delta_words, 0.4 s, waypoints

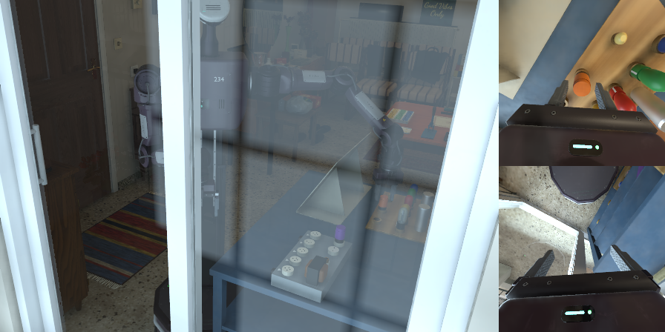R -149 834 1468, 0 100 0, 99 0 11, 110. L 586 885 1733, 0 100 0, 100 0 8, 52. Base. Camera 961, 1 40 91, 100 -3 0

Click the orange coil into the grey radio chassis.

R right 0 tipaway 0 L left 1 down 22 near 1 tipaway 0 B500500500
